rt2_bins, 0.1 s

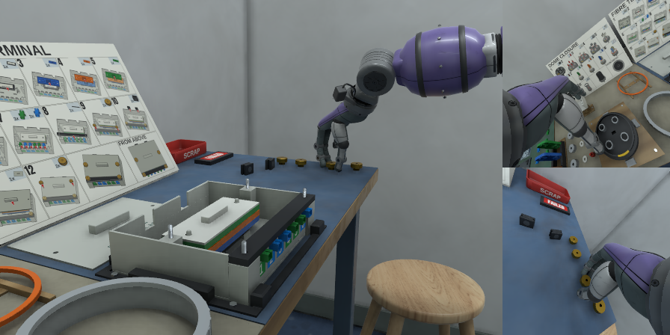R 389 -502 15, 1 0 -100, 78 -63 0, 26, tips 15 25 124, 23 67 125, 6 66 125, -10 41 66. L 411 353 255, 0 0 -100, -100 0 0, 96, tips 15 12 123, 21 -106 124, 4 -106 125, -13 -107 122. Base. Camera 156 400 245, 41 -88 -25, -91 -42 -1

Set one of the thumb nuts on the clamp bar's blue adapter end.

0 128 128 128 128 128 128 205 128 128 128 128 126 128 128 126 128 128 128 128 128 128 128 128 128 128 0 128 128 128 128 128 128 128 128 128 128 128 128 128 128 128
